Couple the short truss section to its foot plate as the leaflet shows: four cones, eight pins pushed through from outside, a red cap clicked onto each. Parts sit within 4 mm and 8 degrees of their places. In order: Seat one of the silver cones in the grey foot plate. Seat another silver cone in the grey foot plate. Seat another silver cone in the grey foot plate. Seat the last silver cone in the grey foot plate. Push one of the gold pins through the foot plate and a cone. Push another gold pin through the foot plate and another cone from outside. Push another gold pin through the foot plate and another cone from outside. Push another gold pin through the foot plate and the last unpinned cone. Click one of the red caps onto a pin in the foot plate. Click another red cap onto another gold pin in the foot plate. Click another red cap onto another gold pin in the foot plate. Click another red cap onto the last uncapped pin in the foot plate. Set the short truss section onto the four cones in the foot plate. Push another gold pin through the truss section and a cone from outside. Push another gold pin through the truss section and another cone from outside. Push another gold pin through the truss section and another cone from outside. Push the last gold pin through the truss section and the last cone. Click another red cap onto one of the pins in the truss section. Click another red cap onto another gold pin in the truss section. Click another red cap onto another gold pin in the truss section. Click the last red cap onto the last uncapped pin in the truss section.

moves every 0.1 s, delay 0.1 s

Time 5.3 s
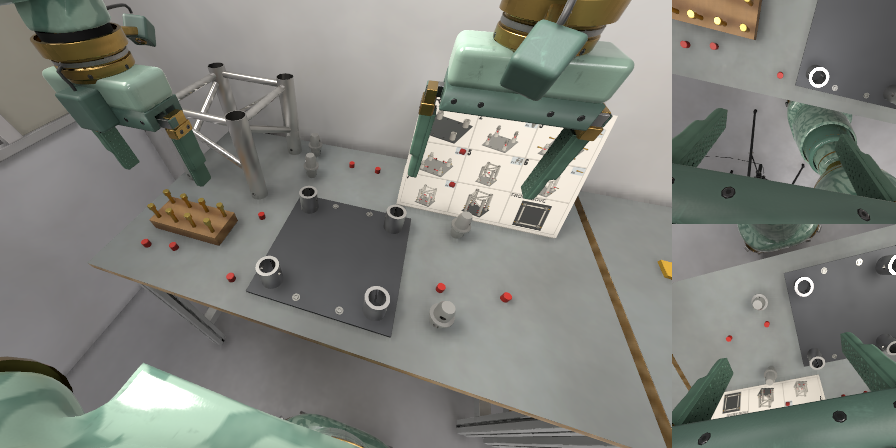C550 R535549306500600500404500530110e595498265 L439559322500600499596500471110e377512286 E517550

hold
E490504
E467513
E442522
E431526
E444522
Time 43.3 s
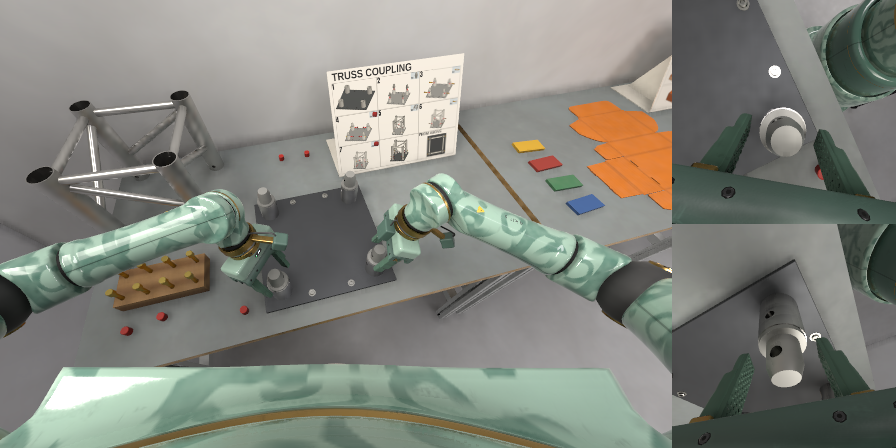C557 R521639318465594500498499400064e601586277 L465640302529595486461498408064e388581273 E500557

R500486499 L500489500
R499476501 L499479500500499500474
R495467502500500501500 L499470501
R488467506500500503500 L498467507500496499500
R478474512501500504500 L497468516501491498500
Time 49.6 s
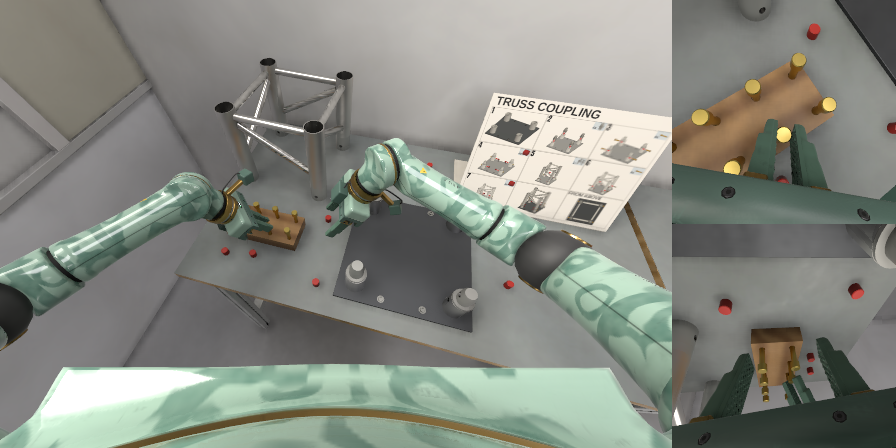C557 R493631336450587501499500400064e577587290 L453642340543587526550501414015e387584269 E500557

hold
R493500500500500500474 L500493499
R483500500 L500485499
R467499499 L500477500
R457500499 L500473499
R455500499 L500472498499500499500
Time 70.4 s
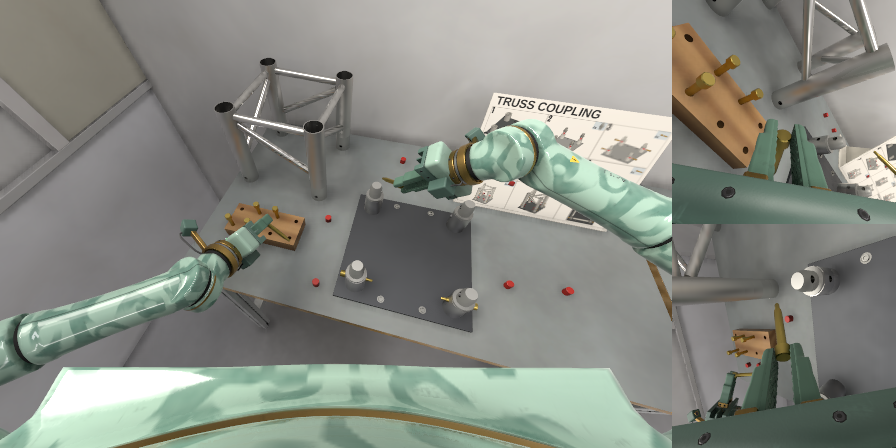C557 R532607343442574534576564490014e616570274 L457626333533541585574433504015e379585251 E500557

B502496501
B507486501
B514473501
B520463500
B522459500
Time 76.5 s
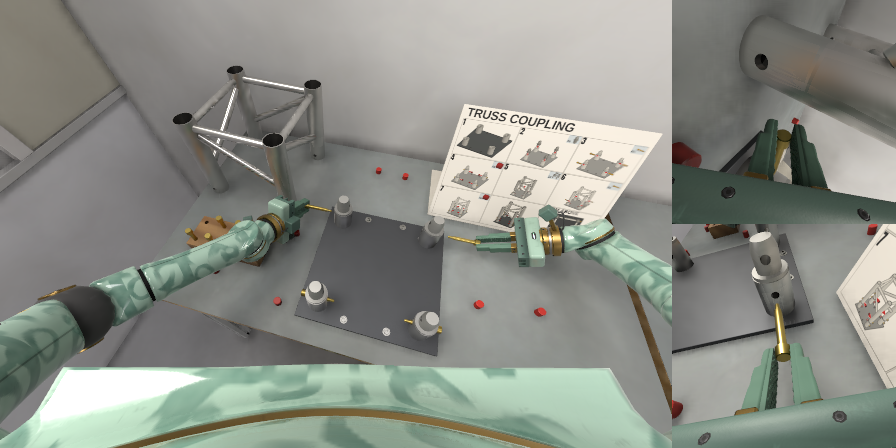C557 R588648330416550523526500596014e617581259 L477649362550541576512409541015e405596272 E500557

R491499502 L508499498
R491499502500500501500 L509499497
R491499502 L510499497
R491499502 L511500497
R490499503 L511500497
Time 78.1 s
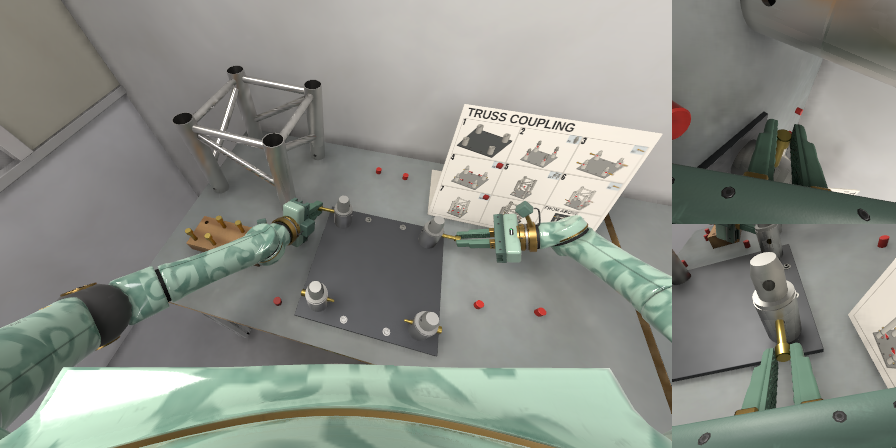C557 R574648334416548523526500596014e615584259 L488649359550541576512409541015e411598273 E500557

R486499503 L514499496
R488499503 L511499496
R490499502 L509499497
R492499502 L508500497
L505500498
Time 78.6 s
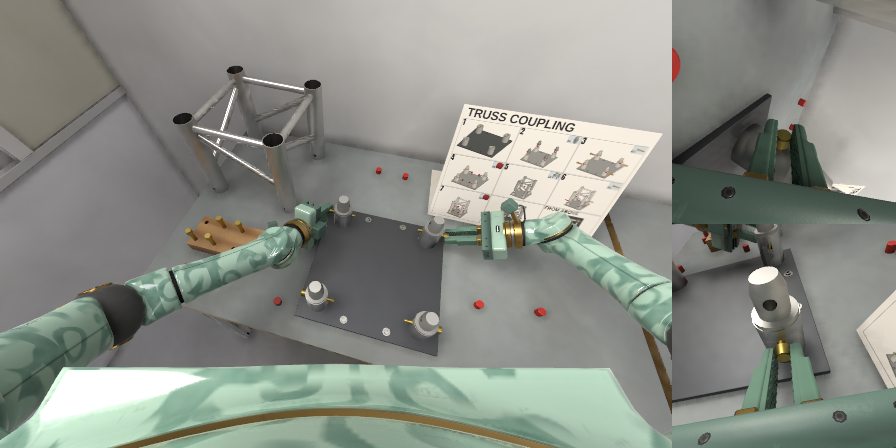C557 R568648336416548523526500596014e614585260 L494649357550541576512409540015e415599274 E500557

R498499500
hold
hold
R498499500500500500517 L501499499500500500516
hold
hold
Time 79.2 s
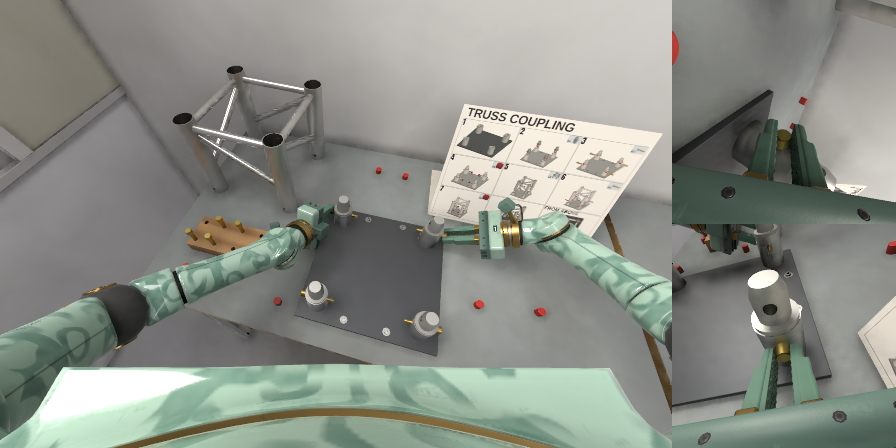C557 R568648336416549523527500596030e614585260 L495649357550541577512409540030e415599274 E500557

R500500499
R505499498 L495498498
R512497497 L488496496
R517493496501499499511 L482493491
R520488497502499498500 L480489484
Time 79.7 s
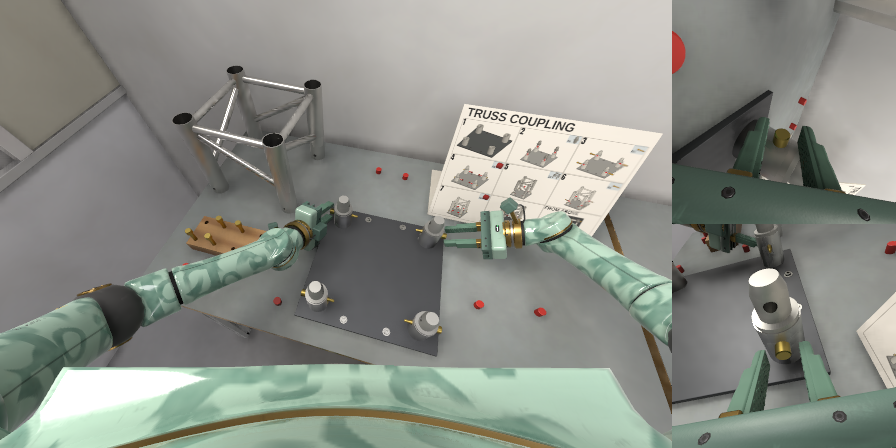C557 R572647335416549523526499597042e615583259 L490647355550541577512409541031e410598272 E500557

R520480503505497493500 L486481476501500501500
R517469511509493487500 L498472466
R513461517512489481500 L507467464501500500500
R511456522514486476500 L510465466
R509456522515484474500 L508471475500500499500
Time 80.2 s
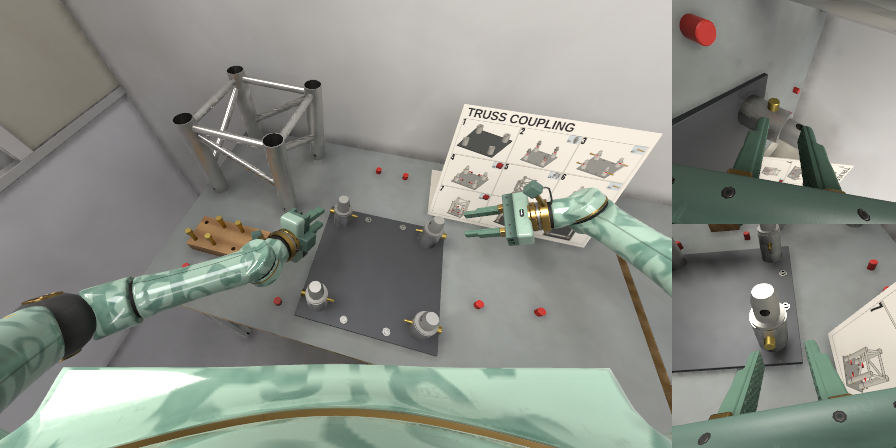C557 R579632340426563522512481597042e623571261 L489635341549540577512409540031e398594268 E500557

R508457522514482474500 L504480484
R508458521513481475500 L501488491500501500500
R508459520511481476500
R507460518508484479500
R505463517505488485500
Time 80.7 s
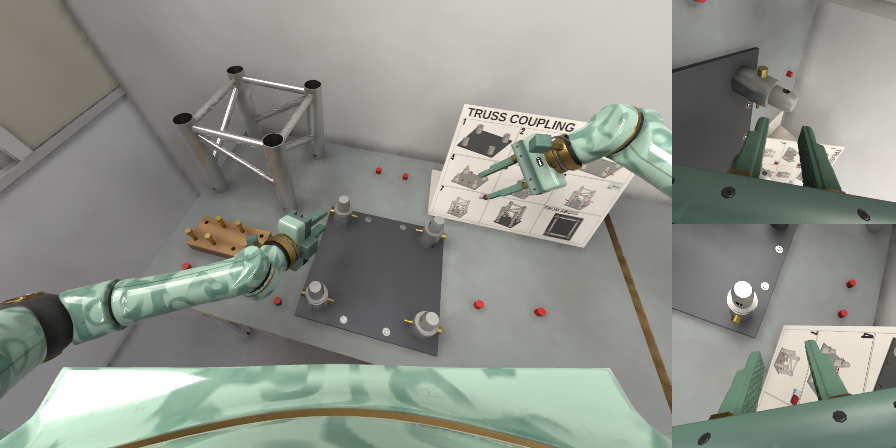C557 R584610352454586520467462586042e624557271 L490627334550540577513409540031e396593268 E500557

R502470514503492491500
R501480509501496495500
R500489505
R500495502
hold
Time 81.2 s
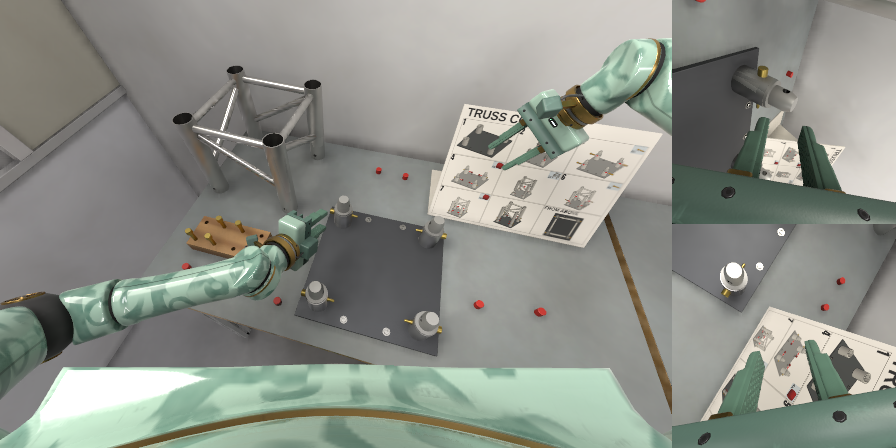C557 R585598357463591519453465581042e622552276 L490627334550540577512409540031e396593268 E500557

hold
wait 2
B500500505
B500500518
B500500536
R498499500 B500500551
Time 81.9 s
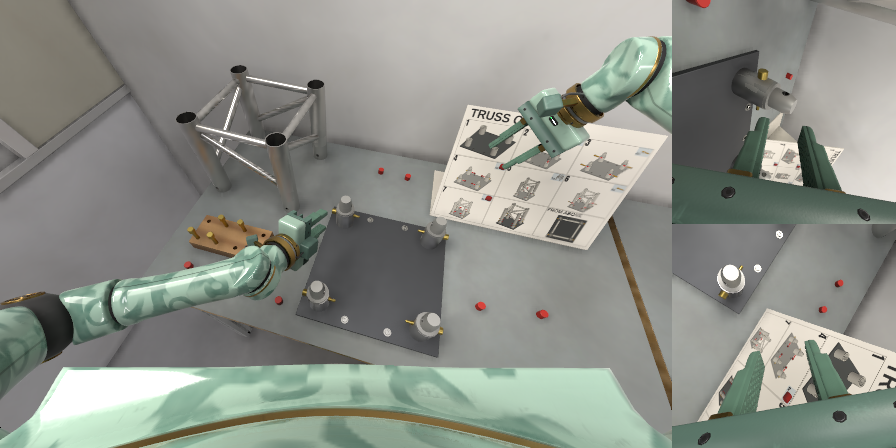C557 R585599357463591519454464581042e622552276 L490627335550540577513409540031e396593268 E500557

B500500560
B500500559
B500500552
B500501538
B500501519
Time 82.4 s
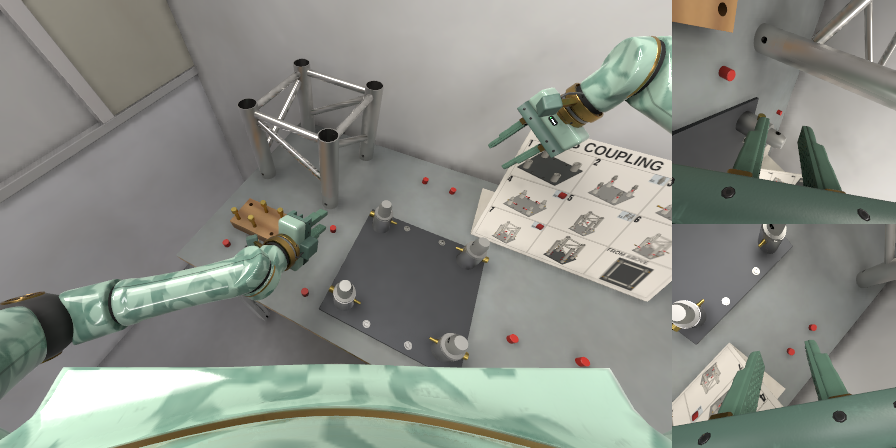C557 R585598357463591519454465581042e621552277 L490627334550540576512409540031e396593267 E500557

hold
hold
hold
hold
hold
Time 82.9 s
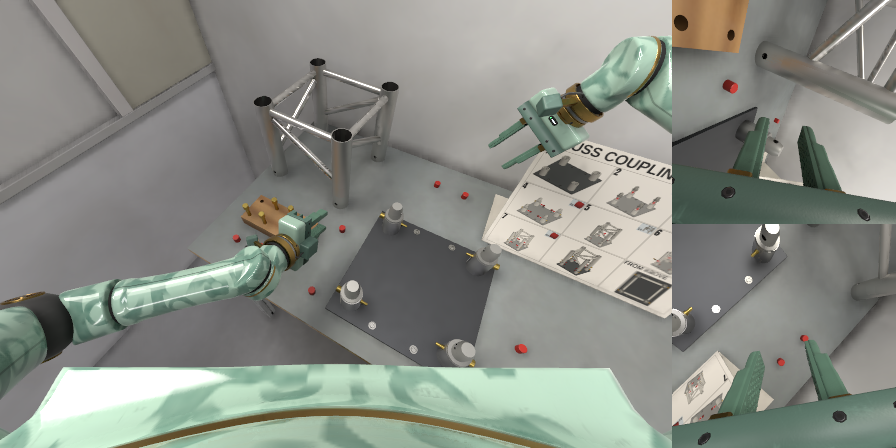C557 R585598357463591519454464581042e622552276 L490627334550540577512409540031e396593268 E500557

R501507502501499499500
R502517505503498497500
R505531510507496490500
R509541514511494481500
R511544517512492474500
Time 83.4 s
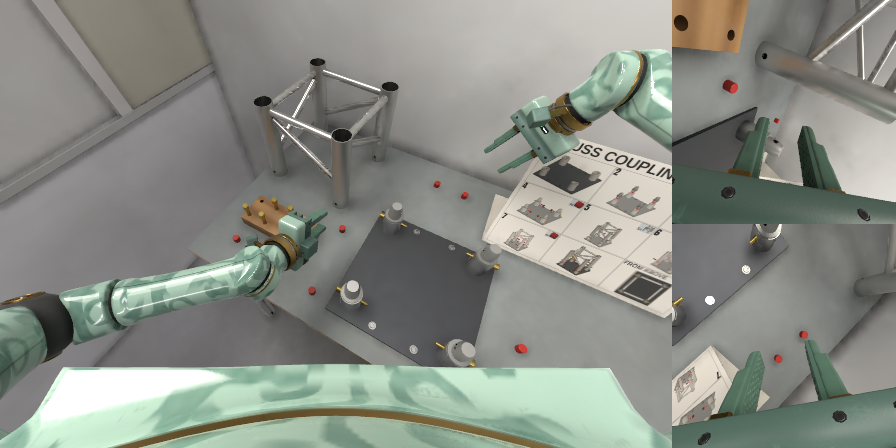C557 R587608360471593524446464576042e620556277 L490627334550540577512409540031e396593268 E500557

R511541517512490470500
R509536517513484472500
R507532517513478475500
R508532516513475477500
R508534516512476479500
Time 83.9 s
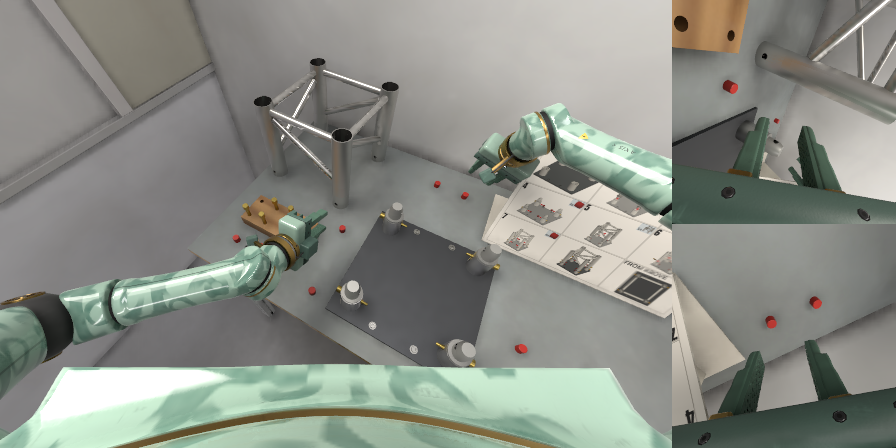C557 R592630370507589545412485545042e615563280 L490627334550540577512409540031e396593268 E500557

R510535514509481482500
R510533511506488487500
R508526507503495493500
R505518503502498497500
R502508501
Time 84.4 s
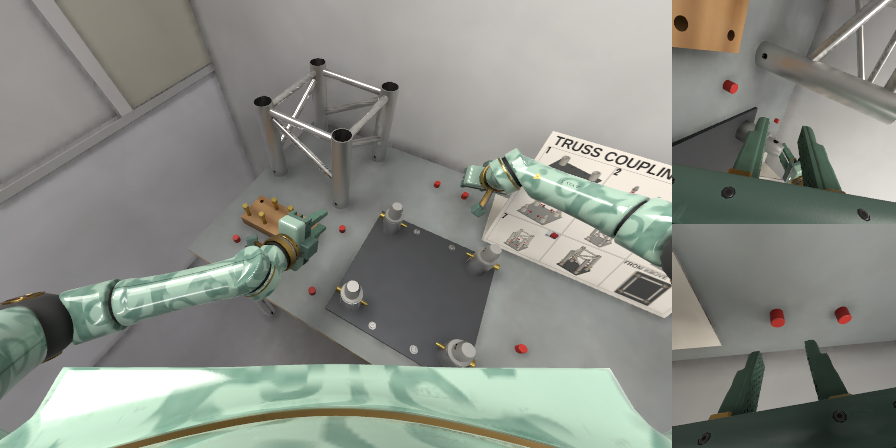C557 R596645375514582555403499526042e609570282 L490627334550540577512409540031e396593268 E500557

hold
hold
R501509502
R502518504499501499500
R501522505
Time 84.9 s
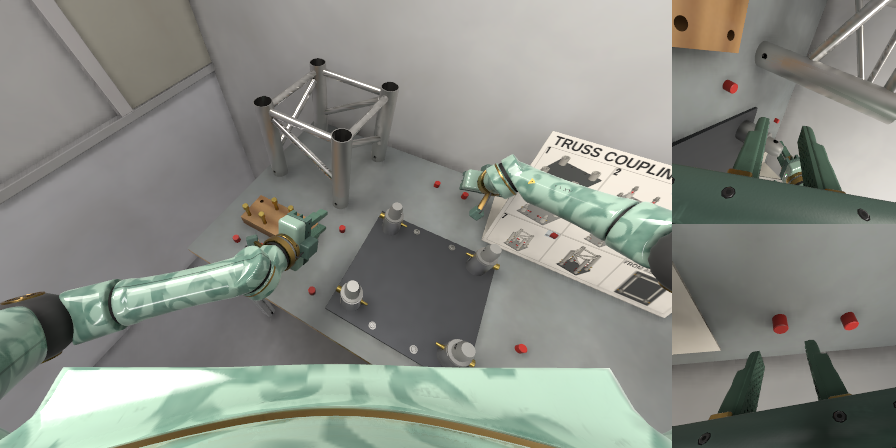C557 R597649376515582556403500525042e606573283 L490627335550540577512409540031e396593268 E500557

R501520505
R501515504
R501509503
R501504501
R500501500
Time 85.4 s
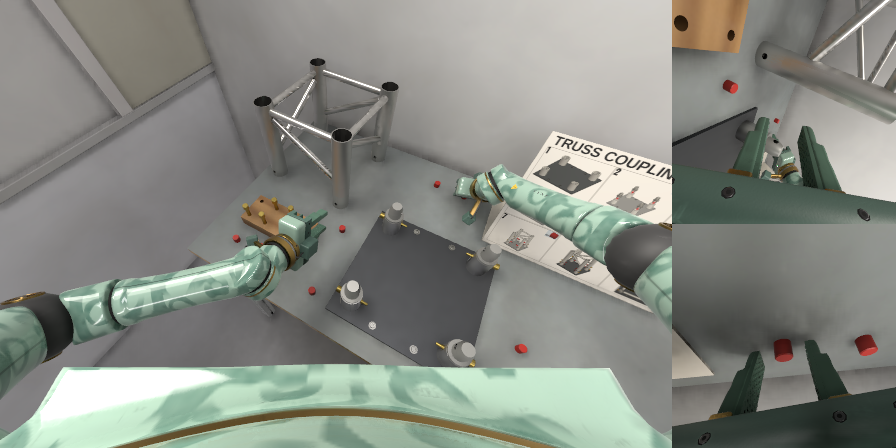C557 R597657378515582555403501526042e600576286 L490627334550540577512409540031e396593268 E500557

hold
R500499500500500500460
R500499500500500500460
R500500500500500500469
R500500499
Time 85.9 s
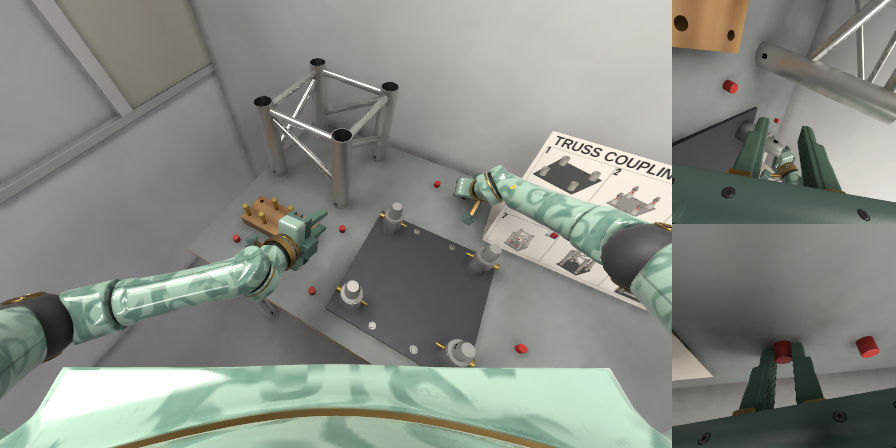C557 R597657378515582555403501526017e600576286 L490627334550540577512409540031e396593268 E500557

hold
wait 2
R500492500 L494497491500500500469
R500482500 L488495481
R498470500500501502500 L481493471500501500500
R495463499500502504500 L477492465500503499500
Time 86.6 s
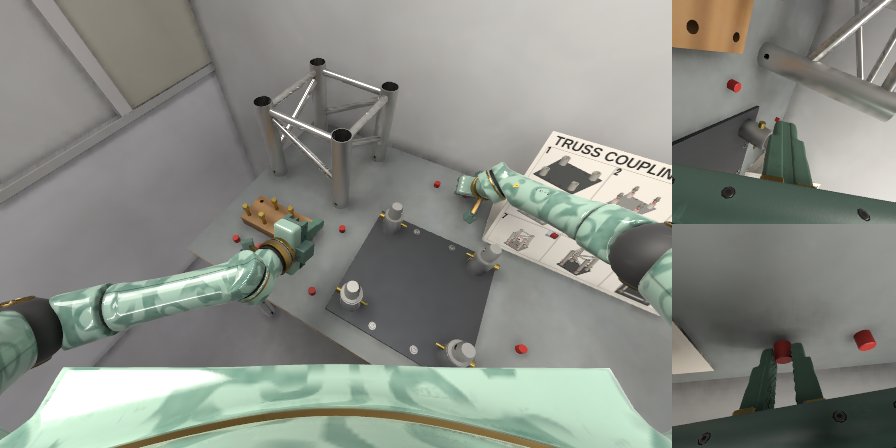C557 R597653378515582555404501526017e604573285 L487626329550540576513409540000e390591263 E500557

R487462499500505510500 L476494467500506496500
R480467498500509517500 L479496474501509493500
R475477497498513525500e507497495 L484498486501512490500
R473485496495516530500e502503496 L489499496502513488500
R474493495492516532500 L492500503502513488500
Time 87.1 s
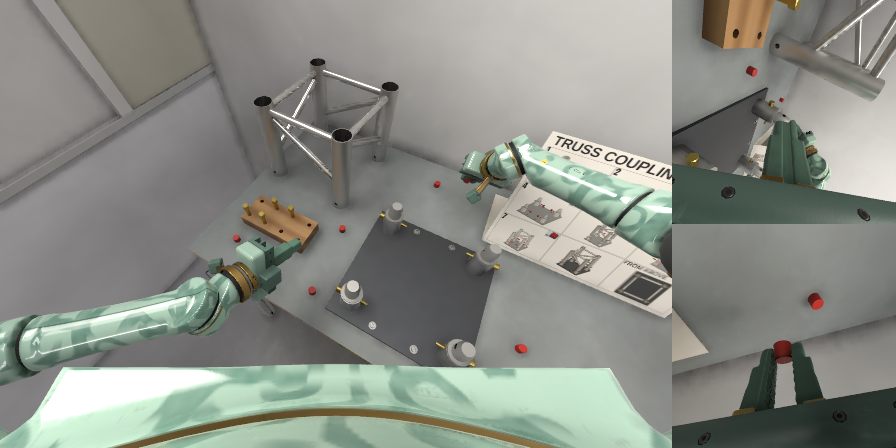C557 R589637378500585552413474542017e610569283 L476623317565533568508408538000e378583250 E500557

R476498494490516532500 L493502506502512490500
R478500492488516531500 L493505509501511493500
R479502491487515530500 L492508512500510497500
R481502491485515529500 L496510522498509502500
R483503490483516528500 L503514531496508508500
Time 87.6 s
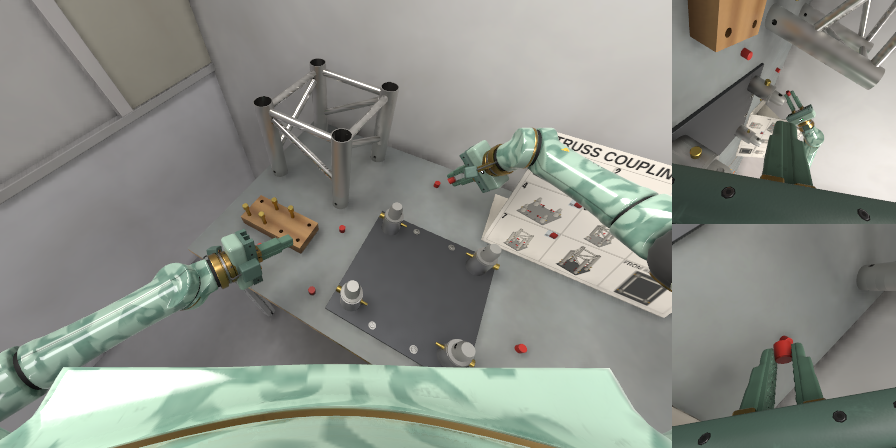C557 R576636373461584538458448574017e607572283 L473627323582525551505407537000e383591243 E500557

R484503490481516527500 L513518536495506512500
R486503489480516526500 L522520535494504512500
R487502487479517524500 L533520534495503509500
R488502486478517522500 L541520533497502506500
R489502485477518521500 L545518529498502503500
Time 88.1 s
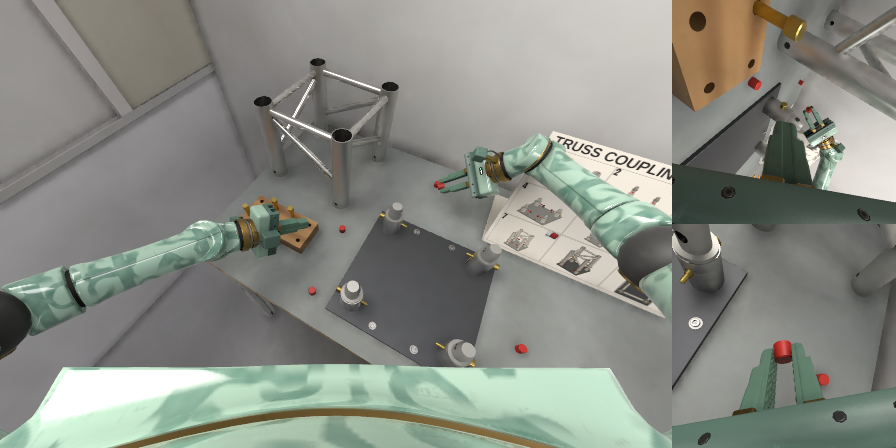C557 R568638367434571525505472596017e602576284 L486638341580542542523413543000e393586274 E500557

R489502483476518520500 L545516525
R490502481475517518500 L541514519500501501500
R490501480474516517500 L538512516500501501500
R490501477472516517500 L535511515
R488502475472514516500 L532509513
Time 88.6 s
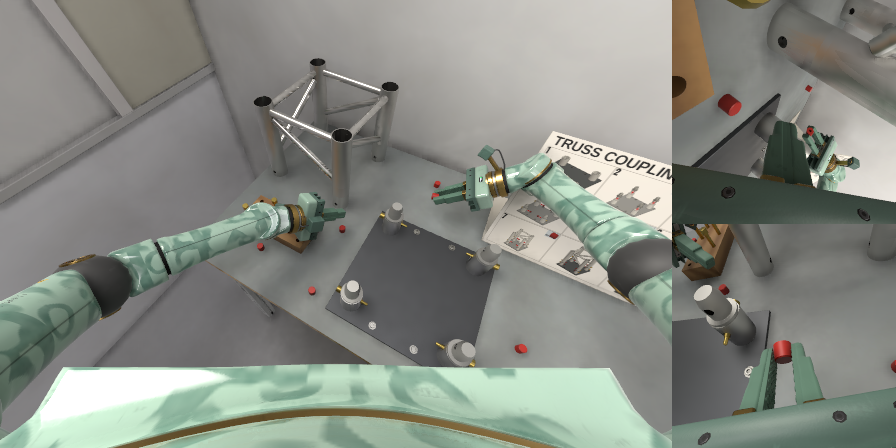C557 R563639357419557517538526589017e603580280 L508645352581543540525413543000e417593283 E500557

R485505471472511515500 L527508509
R481508469474508514500 L523506507
R478514470482505510500 L520506507
R477519475491502505500 L518505507
R483517483 L512504503
